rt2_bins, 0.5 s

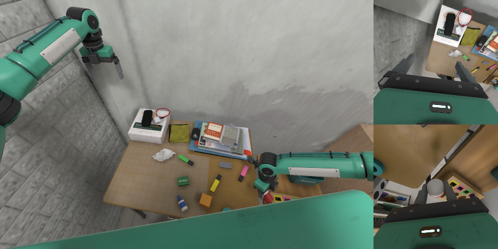R 288 -407 91, -29 -16 -94, 49 -87 0, 42. L 772 246 474, 1 1 -100, -20 -98 -1, 110. Base. Head -8 50. Camera 132 -13 858, 63 -9 -77, -15 -99 0

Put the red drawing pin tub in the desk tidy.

0 109 99 133 152 84 73 182 128 128 128 128 128 128 0 128 128 128 128 128
